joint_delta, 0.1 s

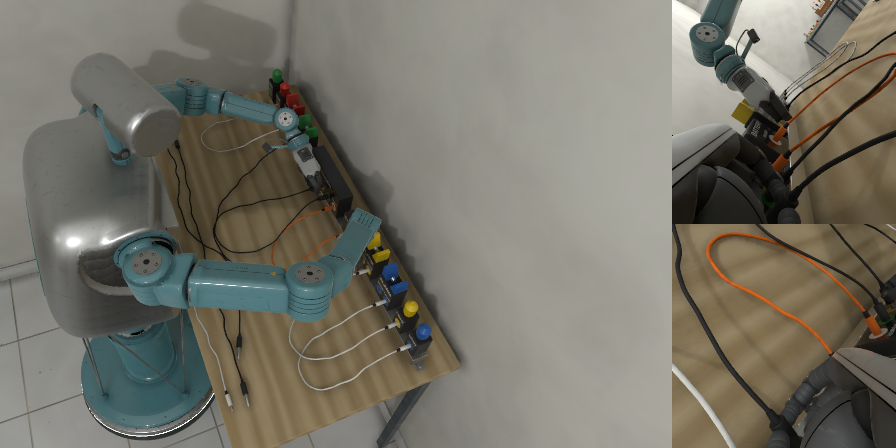R joints 105 34 -113 79 105 -54 -58, 584 -205 52, 22 -37 -90, -3 92 -38, 1, tips 19 35 105, 19 58 107, 7 45 63. L joints 69 33 -67 75 114 -46 -74, 585 66 52, 22 -36 -91, -4 93 -37, 1, tips 18 -35 106, 19 -57 107, 6 -45 63. Torso joints 248. Base. Camera 78 -848 1295, 33 50 -80, 90 -41 11

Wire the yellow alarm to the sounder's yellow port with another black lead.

R488482513451514492469499t502521488i505479484m500500500 L507479510452509482477499t502479488i504521484m500500499 B500500500
